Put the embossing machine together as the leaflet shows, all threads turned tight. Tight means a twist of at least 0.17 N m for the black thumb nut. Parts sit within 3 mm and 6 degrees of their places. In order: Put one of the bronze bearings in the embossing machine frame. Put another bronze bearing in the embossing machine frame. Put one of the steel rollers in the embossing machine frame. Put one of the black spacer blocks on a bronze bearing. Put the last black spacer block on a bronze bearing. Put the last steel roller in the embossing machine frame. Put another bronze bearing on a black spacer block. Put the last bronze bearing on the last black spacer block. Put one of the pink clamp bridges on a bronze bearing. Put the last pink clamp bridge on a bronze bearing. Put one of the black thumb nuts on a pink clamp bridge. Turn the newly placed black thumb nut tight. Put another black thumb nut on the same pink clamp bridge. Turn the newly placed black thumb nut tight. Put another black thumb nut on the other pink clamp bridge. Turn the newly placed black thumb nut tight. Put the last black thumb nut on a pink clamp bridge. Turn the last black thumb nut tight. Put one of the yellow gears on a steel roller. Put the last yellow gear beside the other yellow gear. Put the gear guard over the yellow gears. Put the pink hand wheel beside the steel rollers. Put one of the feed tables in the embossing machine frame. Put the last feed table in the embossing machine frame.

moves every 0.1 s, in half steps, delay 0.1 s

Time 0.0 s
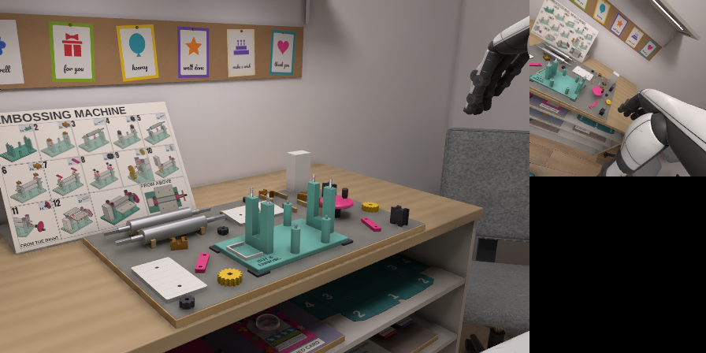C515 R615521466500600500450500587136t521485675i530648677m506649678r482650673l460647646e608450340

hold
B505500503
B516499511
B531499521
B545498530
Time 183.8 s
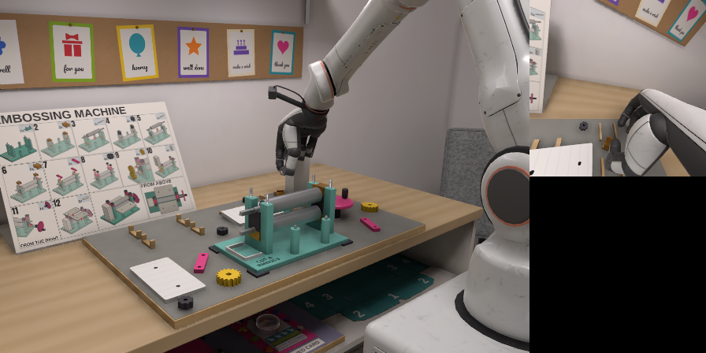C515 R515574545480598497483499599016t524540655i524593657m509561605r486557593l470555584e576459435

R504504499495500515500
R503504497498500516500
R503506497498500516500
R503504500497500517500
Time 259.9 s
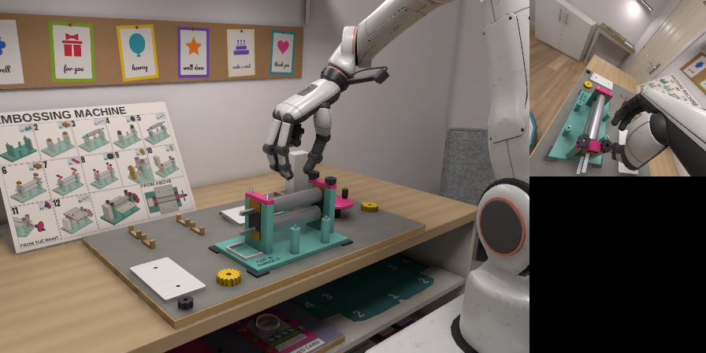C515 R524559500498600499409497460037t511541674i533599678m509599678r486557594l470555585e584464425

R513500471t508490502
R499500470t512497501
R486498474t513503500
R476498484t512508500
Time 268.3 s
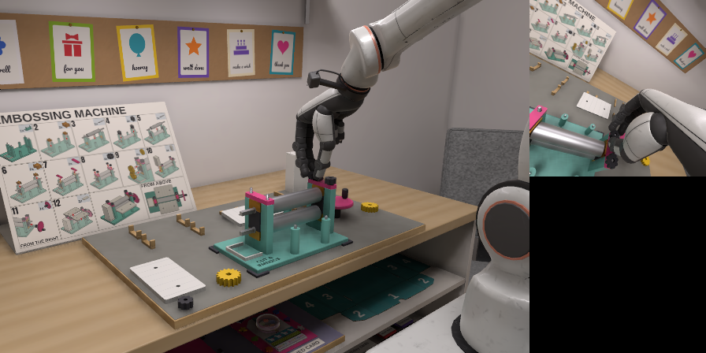C515 R531559499499600502458498590012t521551676i535583678m509586677r486560580l469559572e599459386

R503498500500536500500
R503500500500542500500
R501500501499546499500
R501498501500548497500
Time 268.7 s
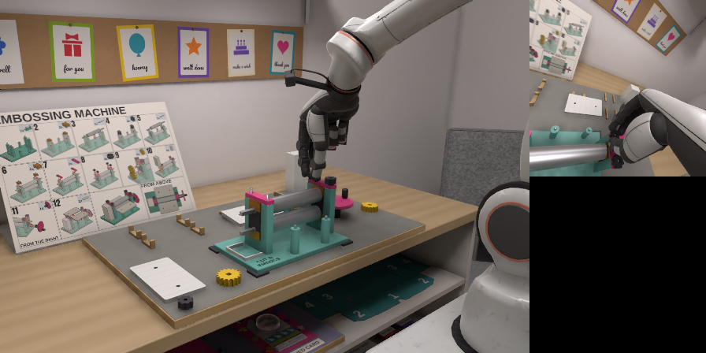C515 R531559499498600502486498599012t521551676i535583678m509586677r486560580l469559572e599459387

R503498500500550497500
R501498501499568499500
R501498501499578499500t504523492i496486495r499501499
R501498501500552497500
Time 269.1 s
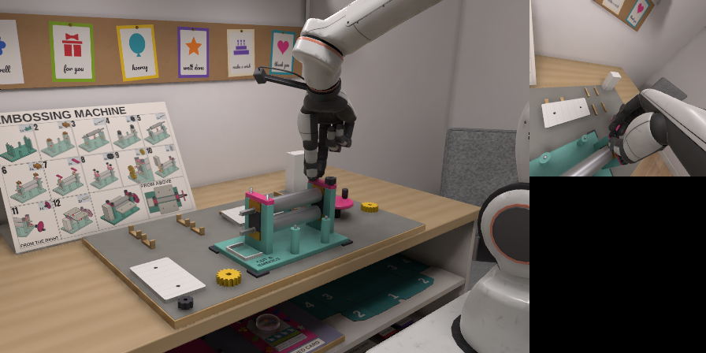C515 R530559499500600502531498595012t521551676i535583678m509586677r486560580l469559572e595458394

R503498500500518497500
hold
hold
R504498502497542500500
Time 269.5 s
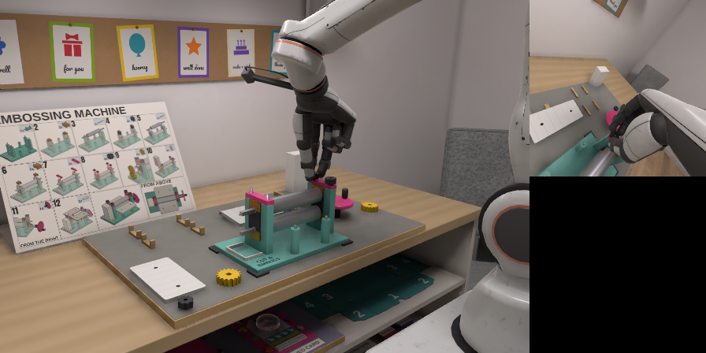C515 R530559500501600503545497589013t521550676i534583678m509585677r485561579l469559572e590459399

R504498502497584500500
R501500501499598499500
R501500501499594499500
R503500500497558500500
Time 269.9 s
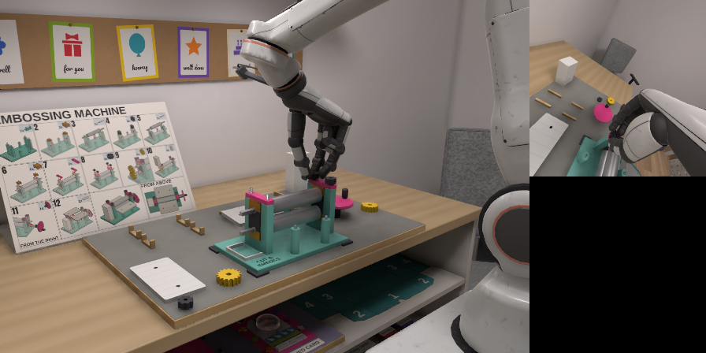C515 R530559500502600502587497549013t521550676i534583678m509585677r485561579l469559572e578461410

R504498499497518500500
hold
hold
R504498499497534500500
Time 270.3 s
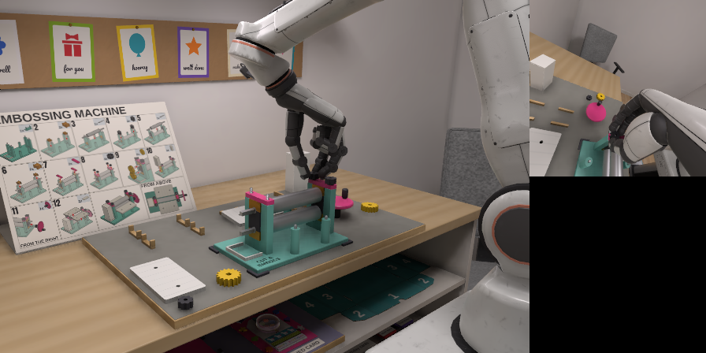C515 R530559500502600502594497534013t520550676i534582678m509586677r485561579l469559572e572464416

R504498499497566500500
R503500500497576500500
R504500499499572501500
R503500497499546501500t507524491
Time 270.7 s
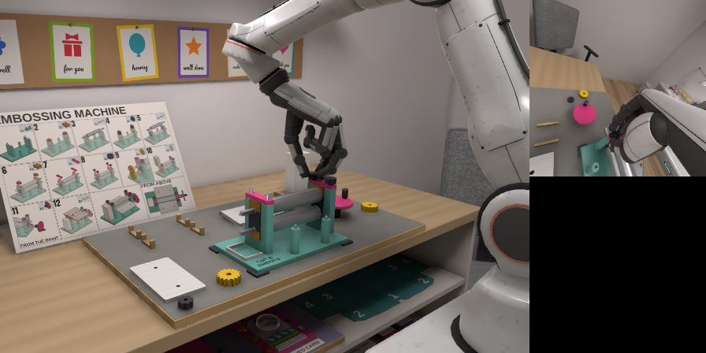C515 R530559501503600501599497489013t519550676i534582678m509586678r485561579l469559572e565468425

hold
hold
R503498497496532501500
R503498497496560501500
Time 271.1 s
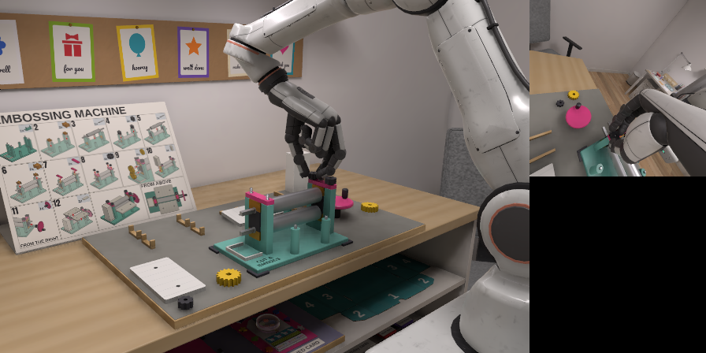C515 R531559501503600501596497473013t519550676i534582678m509586678r485561579l469559572e563471429

R501500499499546501500
Rt510524491
hold
Rt512524491
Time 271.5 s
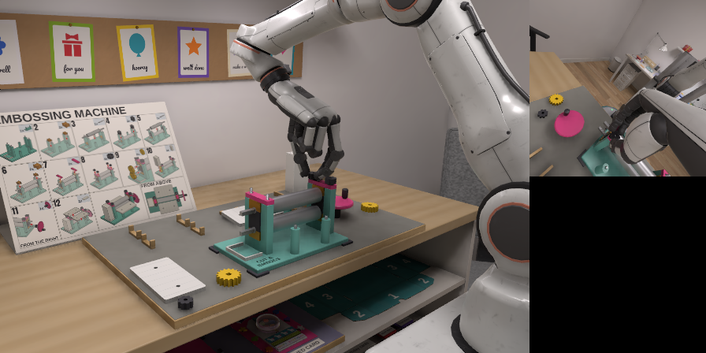C515 R531559501503600499586497449013t517550676i534581678m509586678r485561579l469559572e562474435

R501498499500500500500
hold
hold
hold
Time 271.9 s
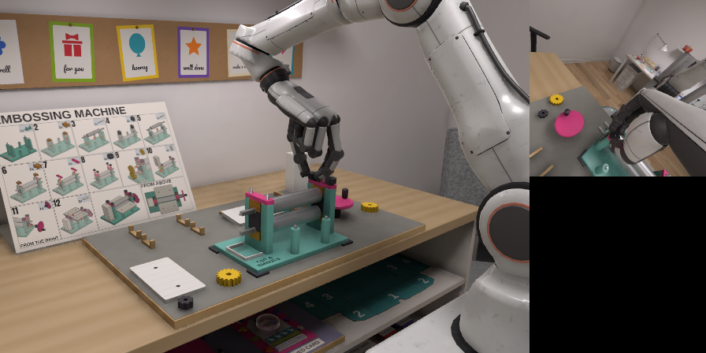C515 R531559501504600499586497450013t518550675i534581678m509586678r485561579l469559572e562475435

Rt511521493i498489496m499491496
Rt505509498i499495499m500496499
Rt500499500i500501500m500501500l500500501
Rt500499500l500500501
Rt500498500i499502500m500502500l501500500
Rt501498500i500502500m500502500r501500500l500500499
Rt501498500i500503500m500503500
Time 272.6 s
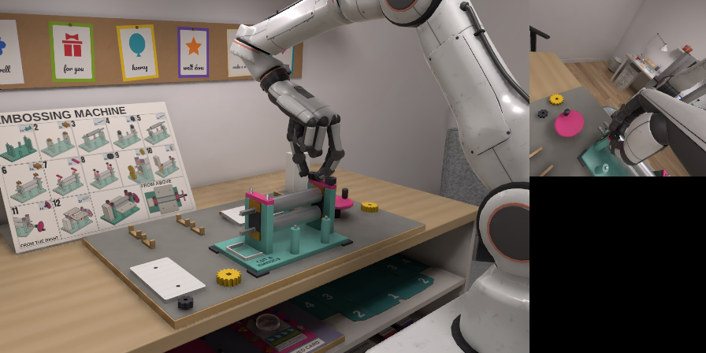C515 R531559501503600499586497449017t517547676i534584678m509588678r485561579l469559572e562475435

Rm500504500
hold
hold
Rm500504501r499500500l501500501
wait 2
R502500496499460501500t501498500i500504500m500506502r500499502l501499502
R502500493499428501500t504501501i500497500m500501502r500496514l502496512
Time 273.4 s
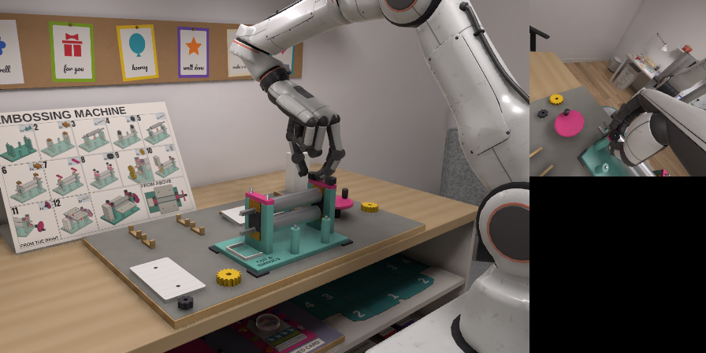C515 R531559501503600499586497449021t518546676i534586678m509590677r486561580l468559572e562475435

R502498493501446501500t504503501i500495500m500498501
Rm500496501
R501498501500496500500t501505500i499500500m500495500
Rt501500500m500494500
